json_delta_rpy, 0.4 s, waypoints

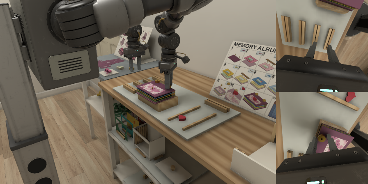R 506 -77 111, 0 0 -100, -84 -54 0, 33. L 478 172 133, 0 0 -100, -100 -1 0, 36. Base. Camera -115 -812 512, 47 78 -41, 84 -54 -5

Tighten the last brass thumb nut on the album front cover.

{"right": {"position": {"x": -0.2, "y": -0.7, "z": -0.2}, "rotation": {"roll": 0.2, "pitch": -0.4, "yaw": 56.2}}, "left": {"position": {"x": 0.1, "y": -0.2, "z": -0.2}}}
